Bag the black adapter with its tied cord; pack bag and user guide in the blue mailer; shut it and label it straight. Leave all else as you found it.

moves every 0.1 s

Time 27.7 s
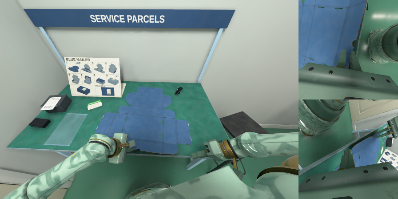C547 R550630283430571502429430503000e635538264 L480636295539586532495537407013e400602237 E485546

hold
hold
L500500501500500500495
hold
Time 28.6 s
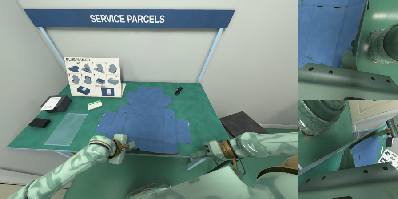C547 R550630283430571502429430503000e635538264 L479637295539586533495538408000e400603235 E485546

L496496494507502499506
L492491489514503498508
L491490488517504497500
L493492489518504497505
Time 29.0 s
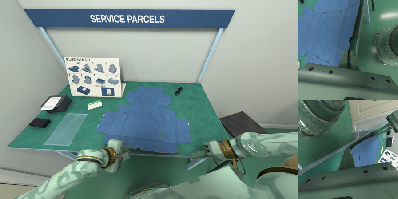C547 R550630283430571502429429503000e635538264 L476634292543577547492555417011e395602226 E485546

L496496491518502498500
L498498491518501498505
L499500492518500498500
L499501493518500498505
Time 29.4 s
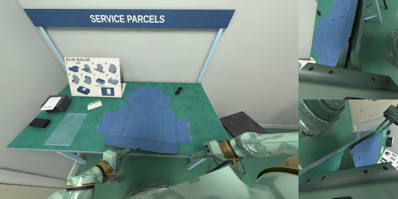C547 R550630283430571502429429503000e635538264 L475633288545561565493575434021e392600211 E485546

L499502495518500498500
L499503497519500498505
L500504499519500497500
L501504500519500497504
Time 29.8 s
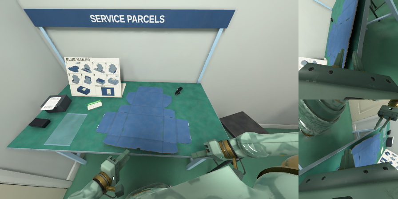C547 R550630283430571502429429503000e635538264 L475635287547540579496590456030e395601197 E485546

L502505502519500497500
L502506502517500498500
L501504499510500499500
L500502499
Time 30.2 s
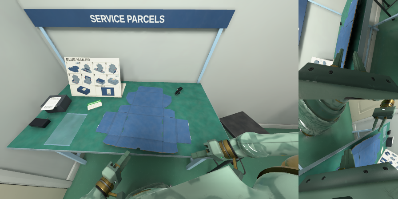C547 R550630283430571502429429503000e635538264 L475637287548524585498597474030e408605184 E485546

hold
hold
hold
hold
L500498500
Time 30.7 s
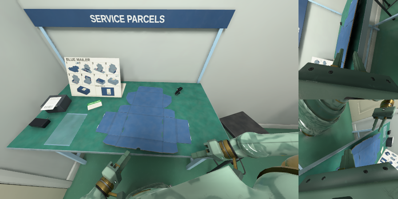C547 R550630283430571502429430503000e635538264 L475637287548524585498597474030e409605183 E485546

hold
hold
hold
L501502509501500500497
L502503519
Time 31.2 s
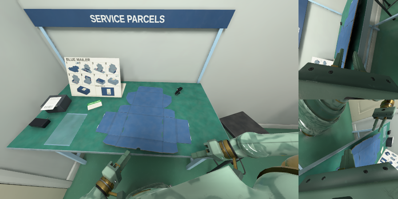C547 R550630283430571502429430503000e635538264 L475638288548523585498597475027e409605184 E485546

L503504525500500501500
L502504525500500501497
L502505524
L502504522499501500488
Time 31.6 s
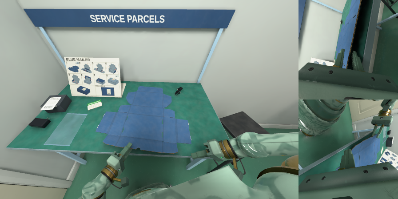C547 R550630283430571502429430503000e635538264 L477639299547523585497597475024e409609195 E485546

L501503514497500501500
L499504505494500501488
L500504500493500501500
L500503499493500501500
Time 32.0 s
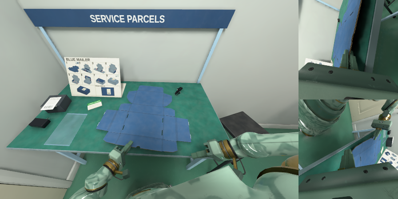C547 R550630283430571502429430503000e635538264 L477641302547530583496595468002e404608204 E485546

hold
hold
hold
hold
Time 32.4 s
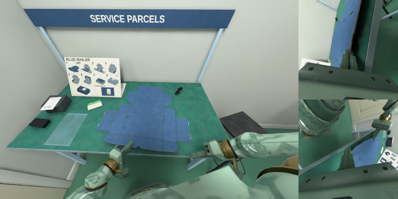C547 R550630283430571502429430503000e635538264 L477641302547533582496594465002e402607206 E485546

L503499486499499501500
L506499472499497501500
L508498465498496500500
L508497467496495500500
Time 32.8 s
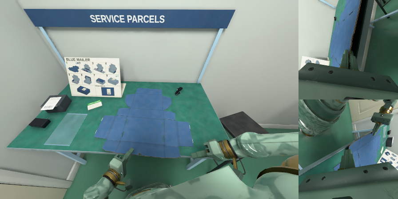C547 R550630283430571502429429503000e635538264 L479641292542536583497592462002e405608197 E485546

L507496475490496500500
L505495483485497500500
L503495492482499501500
L502495498481501501500
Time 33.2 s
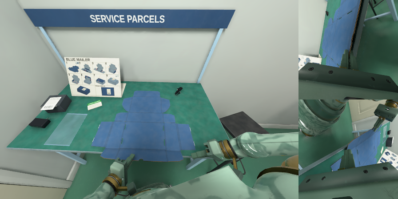C547 R550630283430571502429429503000e635538264 L481639286538554575499582442002e405607196 E485546

L501494503480501501500
L501494505480501501500
L500495506481500501500
L500495506481500501500
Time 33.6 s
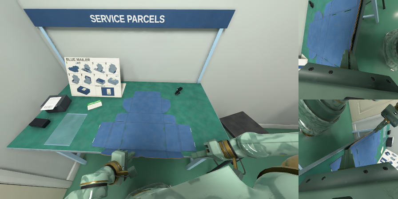C547 R550630283430571502429430503000e635538264 L481637287538573557498562422002e405609208 E485546

L500495506481500501500
L500496507480500501500
L499497508480499501500
L499497508481499501500
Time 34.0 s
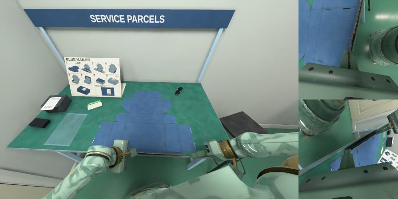C547 R550630283430571502429430503000e635538264 L482635289538585537497541409002e409611223 E485546

L499498509481499501500
L500498509480499501500
L499499509480499501500
L499500509482499501500
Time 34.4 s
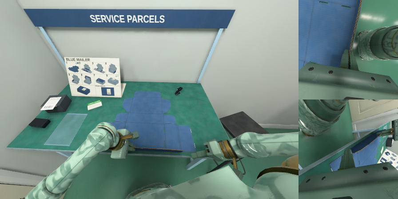C547 R550630283430571502429430503000e635538264 L482634293537592509497511401002e412608238 E485546

L499500506488499501500
hold
hold
hold
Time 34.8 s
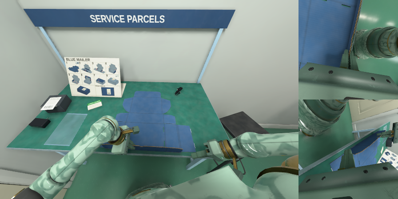C547 R550630283430571502429430503000e635538264 L482634294537593502497504400002e412606244 E485546

L500502502
L500504504
L500504505
hold
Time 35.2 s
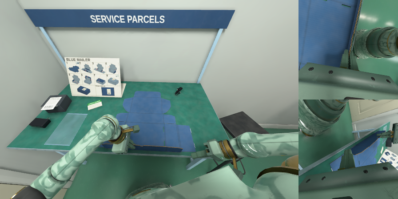C547 R550630283430571502429430503000e635538264 L482634295537593501496503400002e413606245 E485546

hold
hold
R491505502 L500503501
R481509503 L500503500
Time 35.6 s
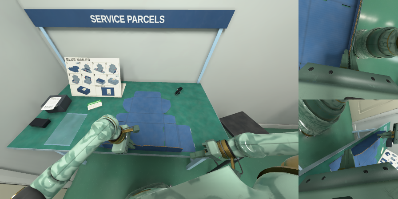C547 R547632283430571502429430503000e634540266 L482634294537593502497503400002e413606245 E485546

R475510504 L500502499
R471508508501501500500
R469506515 L500502500500499500500
R478506525 L500502500
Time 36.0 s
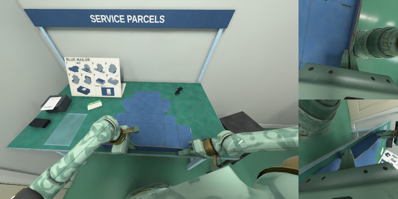C547 R535635288429571503429429503000e631552273 L482634294537593502497504400002e412606244 E485546

R490507532
R488504533
R479501531
R472500528
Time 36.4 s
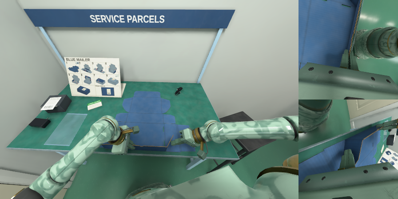C547 R528637301430571503429430503000e627559279 L482634294537593503497504400002e412606244 E485546

R469500524
R467500511
R465499496
R469498481
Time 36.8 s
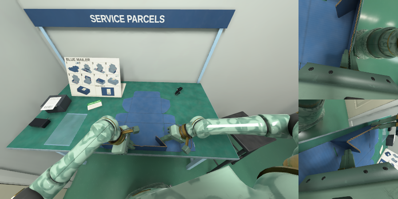C547 R514637303430571503429430503000e619569286 L482634294537593503497504400002e412606244 E485546

R477494477499501501500
R497485498495504500500
R516478523491507499500
R525478533488510498500
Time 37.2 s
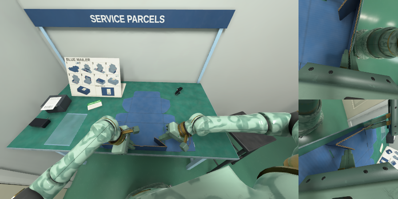C547 R515630305431572502429431514000e619568287 L482634294537593503497504400002e412606244 E485546

R525482529485512499500
R523485524485512499500
R522487522485511499500
R521489521485511498500
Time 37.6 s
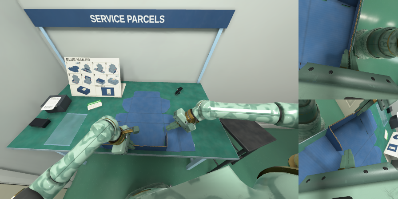C547 R525624316432573497433439541000e623559286 L482634294537593503497504400002e412606244 E485546

R521489521484512498500
R521489520484512498500
R521489520485512498500 L500500500
R520490522485512498500 L499493503497499498500
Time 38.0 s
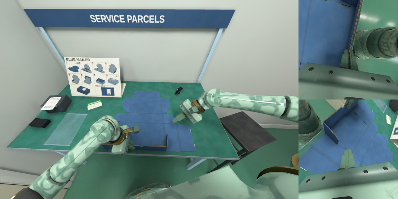C547 R534619324433574492440453565000e624555286 L482634294537593502497504400002e412606244 E485546

R518492524485511499500 L498484506495499496500
R517493526486511499500 L498478507495499495500
R517493526486511498500 L498477505495499494500
R517493525486511498500 L498476503494499494500
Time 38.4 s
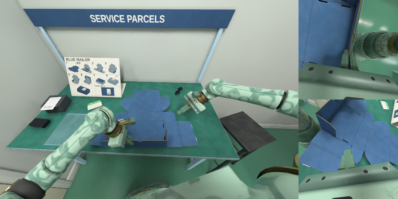C547 R542616335433573487452470582000e623555288 L481625296544590496498496400002e409602249 E485546

R517493525485512498500 L498476503494499494500
R517495525486512498500e492498512 L498476504495499495500e494489511
R517499524486511498500 L498476503495499495500e495489510
R517508521486511498500 L498475503495500494500e494488511
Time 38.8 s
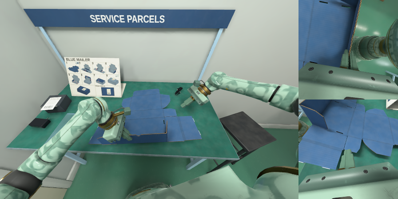C547 R549615346432571483466490593000e619555293 L480615298550586490499489401002e406596254 E485546

R515517517487510498500 L498478503495500495500e494488510
R510514510492507499500 L499486502496500497500
L500494500
hold
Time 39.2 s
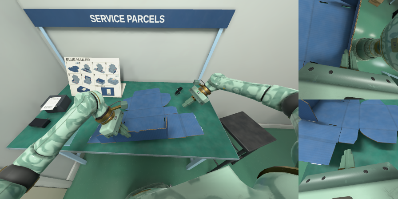C547 R552619349431570481474500596000e616557296 L479610299553584487498485401002e405593257 E485546

L500500499500500499500
L500500499
L500500500499500499500
R500500500
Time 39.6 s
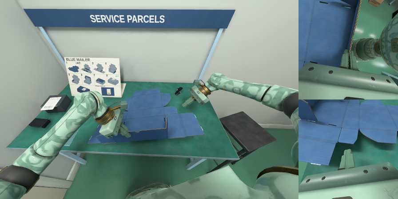C547 R552619350432570482474500596000e616557296 L479610299554583486498485401002e405593257 E485546

R497510499500499499500
R493523499499498499500
R488530499500498500500
R483529499500498500500
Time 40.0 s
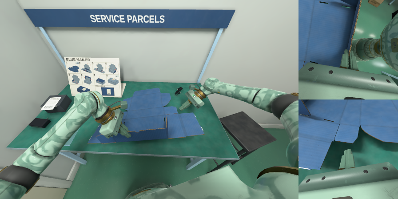C547 R548629349432571480471500596000e612561298 L479610299554583486498485401002e405593257 E485546

R477519499
R471507500 L500499499
R477490500
R489475500
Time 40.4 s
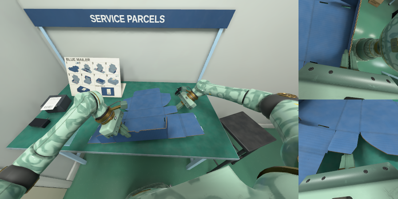C547 R539629349433571479471500596000e608564302 L479610299554583486498485401002e405593257 E485546

R491470501
R482473503
R472480504
R467486504
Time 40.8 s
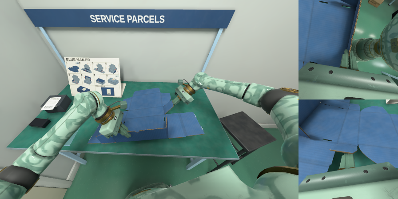C547 R531619351433571479471500596000e607561304 L479610299554583487499485401002e405593257 E485546

R465493503
R465500501
R465505500
R466508501e479504512
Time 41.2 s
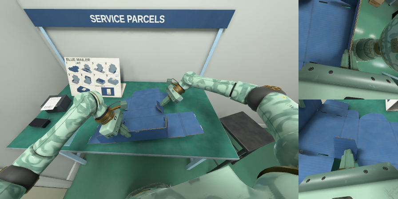C547 R516620351433571479470501596000e599562309 L479610299554583487499485401002e404593257 E485546

R470515503
R477521506
R495505503500502503500
R516479496499504506510
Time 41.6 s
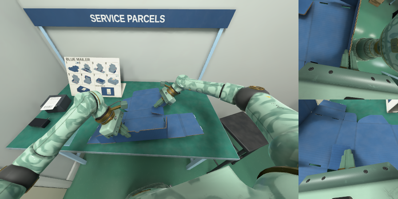C547 R510623353431569479472501596003e592565312 L479610298553584487499485401002e405593257 E485546

R533463492499505509509
R539463491498505509517
R544471492497505509500
R548481493497504509528
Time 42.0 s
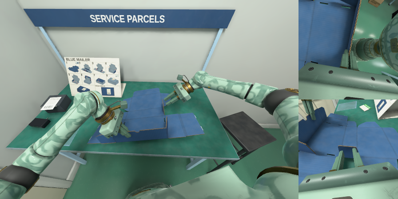C547 R524611350422561483479500598027e608560303 L479610299554583487498485401002e405593257 E485546

R552487493498504508500
R553491493499504508520
R552497494499505506500e522501472
R551503495499506505520e517512471
